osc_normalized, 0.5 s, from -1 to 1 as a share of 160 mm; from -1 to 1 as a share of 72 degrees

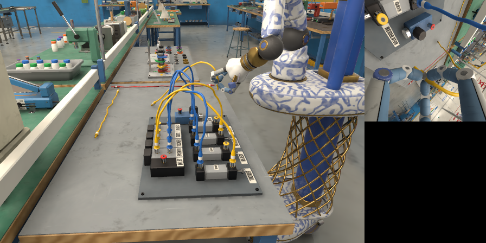R 400 144 988, 53 -57 -62, 42 -46 78, 11, tips 0 -14 131, 11 6 132, -12 7 132. Base. Camera 585 1103 1309, -5 -89 -45, -100 6 -1

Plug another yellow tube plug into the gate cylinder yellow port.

[0.029, 0.291, -0.343, 0.004, -0.006, 0.004, 1.00, 0.000, 0.000, 0.000, 0.000, 0.000, 0.000, 0.000, 0.000, 0.000, 0.000, 0.000, 0.000]
